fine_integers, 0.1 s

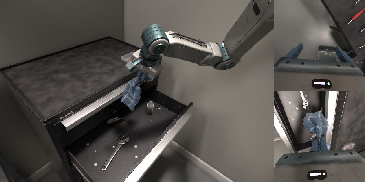R 364 -423 353, 12 -35 -93, 70 -63 33, 6. L 724 239 342, 0 0 -100, 0 -100 0, 110. Camera 435 113 715, -8 -78 -61, -100 7 5
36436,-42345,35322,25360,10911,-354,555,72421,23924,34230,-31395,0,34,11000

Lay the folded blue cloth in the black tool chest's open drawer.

36646,-41066,32387,25630,11067,-834,290,72410,23931,34235,-31404,2,17,11000
